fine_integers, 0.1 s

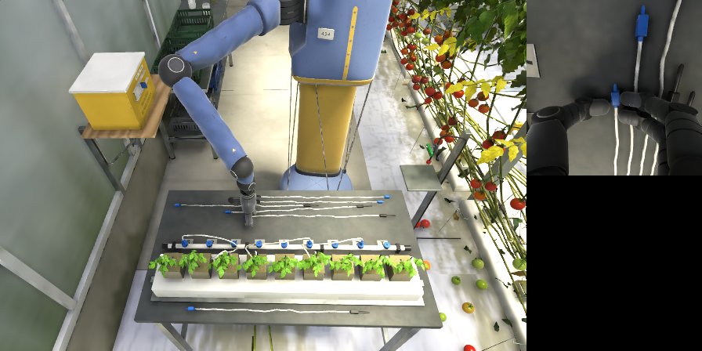R 714 -315 782, 0 0 -100, -99 -12 0, 14, tips 0 -18 158, 15 18 160, -15 18 160. Base. Camera 1507 -84 2056, -63 -13 -77, -15 99 -4
71370,-31463,78204,-23531,20759,1,1352,0,-1838,15840,1517,1759,15964,-1517,1769,15971,0,0,0

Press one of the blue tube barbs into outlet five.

71364,-31466,78027,-23525,20750,-7,637,0,-1396,15840,1517,1371,15965,-1517,1319,15970,2,13,1
